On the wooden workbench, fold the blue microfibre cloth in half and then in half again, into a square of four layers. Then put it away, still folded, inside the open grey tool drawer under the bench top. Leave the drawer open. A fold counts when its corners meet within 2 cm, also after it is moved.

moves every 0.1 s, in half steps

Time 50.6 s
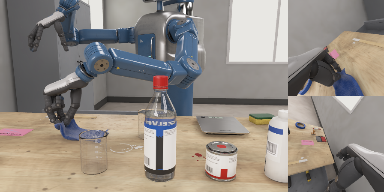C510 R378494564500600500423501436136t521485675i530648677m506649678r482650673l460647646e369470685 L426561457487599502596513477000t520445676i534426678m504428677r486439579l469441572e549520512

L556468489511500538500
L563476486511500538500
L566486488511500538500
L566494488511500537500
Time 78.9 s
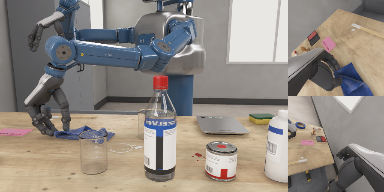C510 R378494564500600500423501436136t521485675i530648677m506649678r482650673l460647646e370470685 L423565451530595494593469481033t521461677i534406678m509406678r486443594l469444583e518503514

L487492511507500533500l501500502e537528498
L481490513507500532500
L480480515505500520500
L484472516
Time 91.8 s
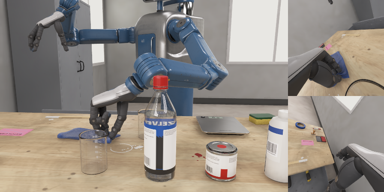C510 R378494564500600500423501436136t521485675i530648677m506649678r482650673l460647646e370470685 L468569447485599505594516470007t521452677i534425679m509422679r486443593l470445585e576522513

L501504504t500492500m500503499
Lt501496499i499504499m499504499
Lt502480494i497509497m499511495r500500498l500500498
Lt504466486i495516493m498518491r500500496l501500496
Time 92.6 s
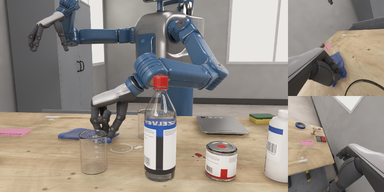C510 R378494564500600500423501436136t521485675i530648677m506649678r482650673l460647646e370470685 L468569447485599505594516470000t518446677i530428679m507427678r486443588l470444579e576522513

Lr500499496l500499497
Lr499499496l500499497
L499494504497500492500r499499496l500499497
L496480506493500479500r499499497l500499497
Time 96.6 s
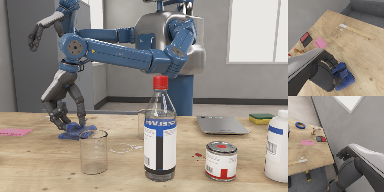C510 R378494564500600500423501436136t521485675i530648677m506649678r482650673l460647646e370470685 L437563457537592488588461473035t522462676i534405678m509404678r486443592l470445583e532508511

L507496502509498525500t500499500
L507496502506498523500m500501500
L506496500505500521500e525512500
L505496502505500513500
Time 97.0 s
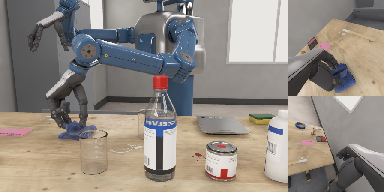C510 R378494564500600500423501436136t521485675i530648677m506649678r482650673l460647646e370470685 L437563457519598493594480472034t522461676i533406678m509406678r486443594l469445585e542513510

Ll501500500
L499498504501500502500
hold
hold
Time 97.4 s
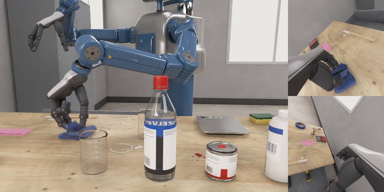C510 R377494564500600500423501436136t521485675i530648677m506649678r482650673l460647646e370470685 L437563457517598495594483472034t522461676i533406678m509406678r486443594l470445585e543513510

L503494503t500502500i500498500m500498500
Lt500505500i500495500m500494500
L503492503t500509500i500492500m500491500
Lt500509500i500492500m500491500
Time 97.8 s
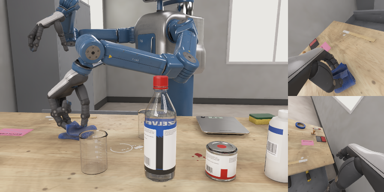C510 R378494564500600501423501436136t521485675i530648677m506649678r482650673l460647646e370470685 L438562457517598495594483472048t522468677i533399678m509398678r486443594l470445585e543513510

Li500494500
hold
hold
R501498504
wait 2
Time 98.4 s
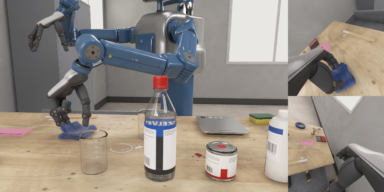C510 R378494564500600500423501436136t521485675i530648677m506649678r482650673l460647646e370470685 L438562457517598495594482472056t521472676i533395678m509395678r486443594l470445585e543513510

L492496507
L482496508501500502500
L474494511502500506500
L476490510503500508500
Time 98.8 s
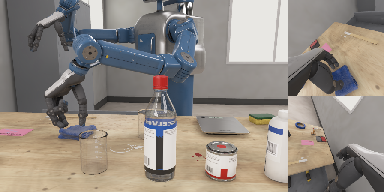C510 R378494564500600501423501436136t521485675i530648677m506649678r482650673l460647646e370470685 L434562458514599496595485472056t521472676i533395678m509395678r486443594l470445585e541513510

L486484509502500512500
L498478505503500514500
L515474499503500516500
L526476495505500515500
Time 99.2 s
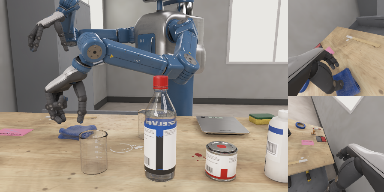C510 R378494564500600500423501436136t521485675i530648677m506649678r482650673l460647646e370470685 L433558458506600498596494471056t521472676i533395678m509395678r486443594l470445585e544515511

L535486492504500511500
L537498491503500508500
L535502490
L528506495
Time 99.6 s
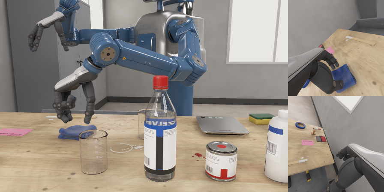C510 R378494564500600500423501436136t521485675i530648677m506649678r482650673l460647646e370470685 L440558456500600500596500471056t521472676i533395678m509395678r486443594l470445585e552517510

L515502499
hold
hold
L501500504
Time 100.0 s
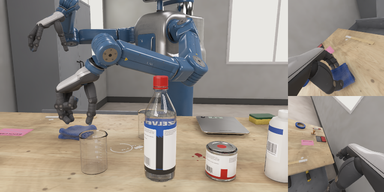C510 R378494564500600500423501436136t521485675i530648677m506649678r482650673l460647646e370470685 L441558455500600500596500471056t521472676i533395678m509395678r486443594l470445585e553517510

L503512501
L504528501500502500500
L504536501
L503534501500504500500
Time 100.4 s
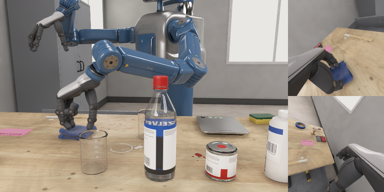C510 R378494564500600500423501436136t521485675i530648677m506649678r482650673l460647646e370470685 L442565455500600500595500470056t521472676i533395678m509395678r486443594l470445585e553519511

L501522502
L501510504
L501504504
L501502504
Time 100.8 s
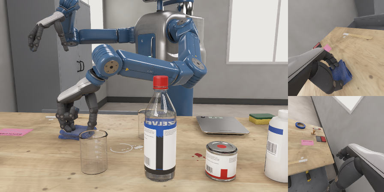C510 R378494564500600500423501436136t521485675i530648677m506649678r482650673l460647646e370470685 L442567455500600500595500469056t521472676i533395678m509395678r486443594l470445585e552520512

hold
L501502504t500497500i500503499m500501500
Lt500494500i500506500m500504500
L501502504
L501504504t500495500m500504500
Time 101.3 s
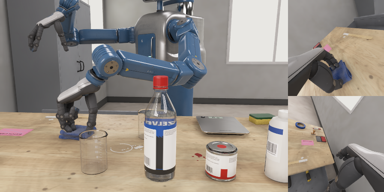C510 R378494564500600501423501436136t521485675i530648677m506649678r482650673l460647646e370470685 L442567455499600500595501469048t522468677i533399678m509397677r486443594l470445585e552520512

Lt500496500i500506500m500504500
Li500506500m500504501
Lt500496500i500506500m500504501
Lt500496500i500507499m500504500
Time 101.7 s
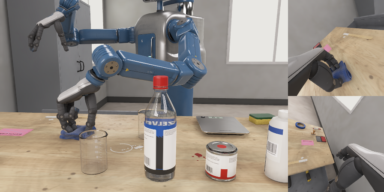C510 R378494564500600500423501436136t521485675i530648677m506649678r482650673l460647646e370470685 L442567455499600500595501469040t522464677i533404679m509402678r486443594l470445585e552520512

Lt500496500i500507500m500505500
Lt500496500i500506500m500505500
Lt500496500i500506500m500505500
L503506503t500495500i500507499m500505500
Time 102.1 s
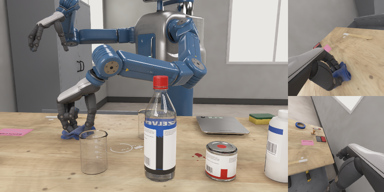C510 R378494564500600500423501436136t521485675i530648677m506649678r482650673l460647646e370470685 L442567455499600500595501469031t522461677i534409679m509407678r486443594l470445585e552520512

Lt500495500i500507499m500505500
L503504503t500495500i500506500m500505501
Lt500494500i500506500m500505500
Lt500493500i500506500m500505500
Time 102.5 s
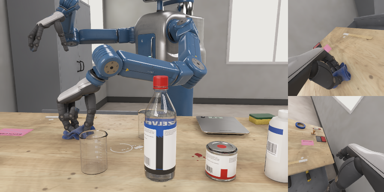C510 R378494564500600500423501436136t521485675i530648677m506649678r482650673l460647646e370470685 L442567455499600500595501469023t522458677i534415679m509412678r486443594l470445585e552520512

Lt500495499i500501499m500506499
Lt500497499m500506500
Lm500506500
Lt500488497i499506499m500504498r500499499l500500499
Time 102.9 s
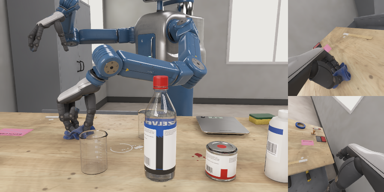C510 R378494564500600500423501436136t521485675i530648677m506649678r482650673l460647646e370470685 L442567455499600500595501469019t522457678i534416678m509416679r486443594l470445585e552520512

Lt502473491i498513496m499510494r500499497l500499497
Lt504459485i496520493m499516491r500500496l501499496
L501504502t505458483i496521492m498518491r500500496l501499496
Lr500500496l501499496
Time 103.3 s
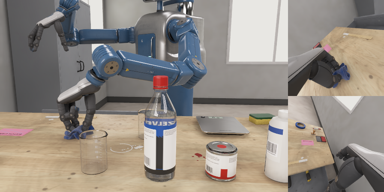C510 R378494564500600500423501436136t521485675i530648677m506649678r482650673l460647646e370470685 L442567455499600500595501469011t521450676i533418678m509418677r486443591l470444581e552520512

Lt505461483r500500496l501499497
Li496521492r500499496l501499497
Lt505461483m500518492r500499496l500499497
L502500506r500499496l500499497
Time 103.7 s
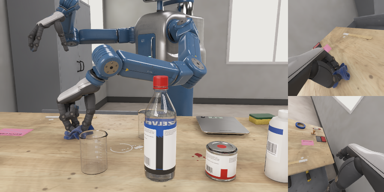C510 R378494564500600500423501436136t521485675i530648677m506649678r482650673l460647646e370470685 L442567455500600500595500469009t521449676i534419678m508418677r486442585l470442577e552520512

L504480511t505460483m500518491r500499496l500499497
L506458523497498499500i496522492m499519491r499499497l500499497
L508440548r499499497
L515440573500496500500t505459482i495522491r499498498
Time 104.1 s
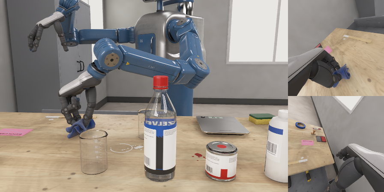C510 R378494563500600501423501436136t521485675i530648677m506649678r482650673l460647646e370470685 L443560459500600499595500470009t521450676i534420679m509419678r486441581l469441573e557520511

L518454593502496499500i495522491
L521472603502494499500r500498499
L519484608502494499500
L519490608502494499500
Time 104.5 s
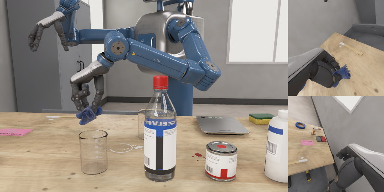C510 R378494564500600500423501436136t521485675i530648677m506649678r482650673l460647646e370470685 L447554479500600498597500474009t521450676i534420679m509419678r486439580l469441573e570524513

L519492610504496499500
L522494611504496499500
L521496609504494499500
L521496609504494499500
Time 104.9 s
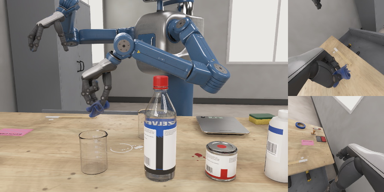C510 R378494564501600501423501436136t521485675i530648677m506649678r482650673l460647646e370470685 L451553501500600498598500478009t521450676i534420679m509419678r486439580l469441573e581527516

L521498609502494499500m499520490
L521500609502496499500
L522502611502496499500
L521502609502496499500
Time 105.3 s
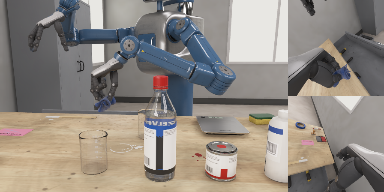C510 R378494564500600501423501436136t521485675i530648677m506649678r482650673l460647646e370470685 L456553523500600498598500482009t521450676i534420679m511419678r486439580l469441573e588529519

L519502610502494499500t505458482
L519504610504494499500
L521508609502496499500
L520514607501496497500
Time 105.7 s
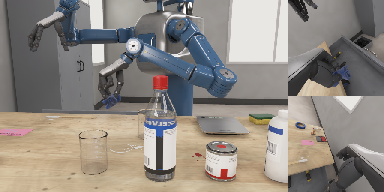C510 R378494564500600501423501436136t521485675i530648677m506649678r482650673l460647646e370470685 L460554546500600499599500487009t521450676i534420679m511419678r486439580l469441573e591533523

L520520605501496497500
L520532599502496499500
L514558569502496499500
L508584540
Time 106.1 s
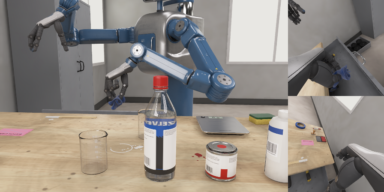C510 R378494564500600501423501436136t521485675i530648677m506649678r482650673l460647646e370470685 L464559563500600499599500490009t520450676i534420679m511419678r486439580l469441573e592541529

L503602514
L503606503
L502604499
L502600499e525526536
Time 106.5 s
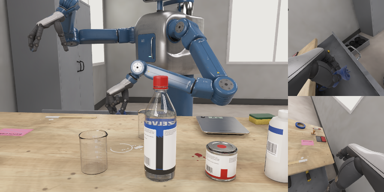C510 R378494564500600500423501436136t521485675i530648677m506649678r482650673l460647646e370470685 L464583566501600500600499490009t520450676i534420679m511419678r486439580l469441573e598546536

L502590499
L502578499
L501560497
L500544500
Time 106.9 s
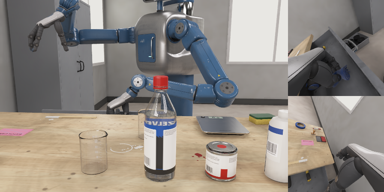C510 R378494564500600500423501436136t521485675i530648677m506649678r482650673l460647646e370470685 L464598566501600500600499490009t520450676i534420679m511419678r486439580l469441573e602550542

L500524500
hold
hold
L501496502498500501500
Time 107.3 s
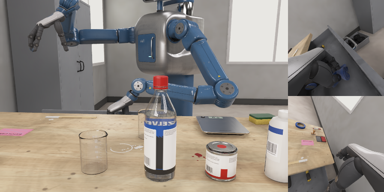C510 R378494564500600500423501436136t521485675i530648677m506649678r482650673l460647646e370470685 L464603566500600500600500490009t520450676i534420679m511419678r486439580l469441573e602550543

hold
hold
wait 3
L500500500
hold
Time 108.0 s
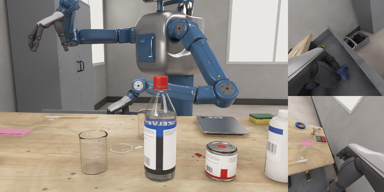C510 R378494564500600500423501436136t521485675i530648677m506649678r482650673l460647646e370470685 L464603566500600500600500490009t520450676i534420679m511419678r486439580l469441573e602550543

hold
hold
L501500502
L501506502
L501510502
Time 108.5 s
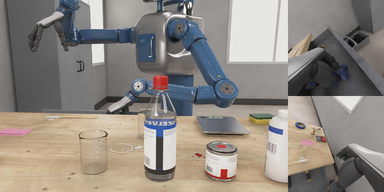C510 R378494564500600500423501436136t521485675i530648677m506649678r482650673l460647646e370470685 L464604566500600500600500490009t520450676i534420679m511419678r486439580l469441573e602550543

L503510501
L501496502
hold
hold
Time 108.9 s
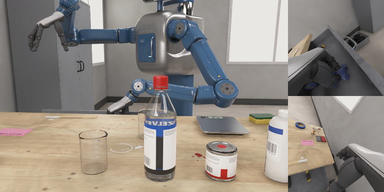C510 R378494564500600500423501436136t521485675i530648677m506649678r482650673l460647646e370470685 L464604566500600499600500490009t520450676i534420679m511419678r486439580l469441573e602550543

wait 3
Lt506461484i496519492m497518491
Lt503480492i498505496m498504496r500502503l501502503
Lt502508499i499484500m499486500r500503509l501503508
Lt501522500i499478500m499477500
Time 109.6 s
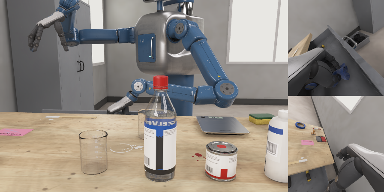C510 R378494564500600500423501436136t521485675i530648677m506649678r482650673l460647646e370470685 L464604566500600499600500490011t520450676i534418678m509416678r486441581l469442574e602550543

Lt501525501i499477500m500478501
Lt500520501i499483499m499483500r500500503l500500502
Lt500506500i499489499m500490500r500500503l500500502
Lt500499500i500494499r500500503l500500502
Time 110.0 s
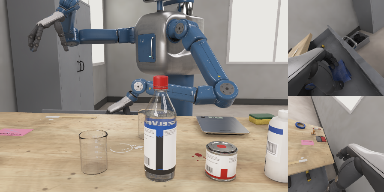C510 R378494564500600500423501436136t521485675i530648677m506649678r482650673l460647646e370470685 L464604566500600499600500490063t521475677i533390677m509390678r486442590l469444581e602550543

Lt500494500i500494500m500495500r500501504l501500503
Lt501486498i500504500m500504499r500500501l501500501
Lt502474495i500513500m500512498r500500497l501500498
Lt503464490i499520498m500520496l501499496
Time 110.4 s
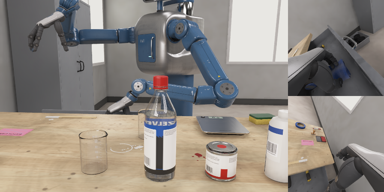C510 R378494564500600500423501436136t521485675i530648677m506649678r482650673l460647646e370470685 L464604566500600499600500490046t522460675i533392677m509393677r486442592l470444583e602550543

Lt502471491i499517497m500517496r500500496
L503498501t501487496i499510498m500510498r500500496l501499497
Lt500497501i500507499m500505500r500499496l501499497
Lt499504503i500503500m500501501r500499496l500499497
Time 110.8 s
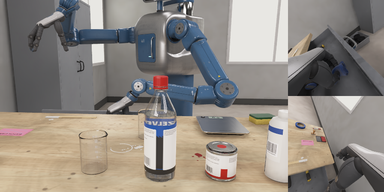C510 R378494564500600500423501436136t521485675i530648677m506649678r482650673l460647646e370470685 L464604566500600499600500490011t524439670i532406676m509407674r486442586l470443578e602550543

Lt499508504i501501501m500500502r500499496l500499497
Lt499508503i501499501r499499496l500499497
Lt499507503m500499501r499499496l500499497
Lt499505502i500499501m500499501r499499497
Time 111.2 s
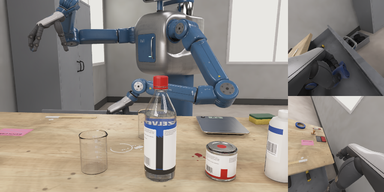C510 R378494564500600500423501436136t521485675i530648677m506649678r482650673l460647646e370470685 L464604566500600499600500490019t522447674i533406677m509407676r486441582l469441574e602550543

Lt499505502m500498501r500498500
Li500499501r500499502l501501502
Lt500503501r500500504l501502504
Lr500501505l501502504
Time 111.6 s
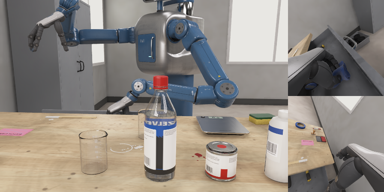C510 R378494564500600500423501436136t521485675i530648677m506649678r482650673l460647646e370470685 L464604566500600499600500490025t521452676i533405678m509405677r486440583l470442575e602550543

Lr500501505l501501504
Li500499500r500501504l501501503
Lt500503500i500498500m500498501
Lt500513501i501490500m500490501r500501502l500500502
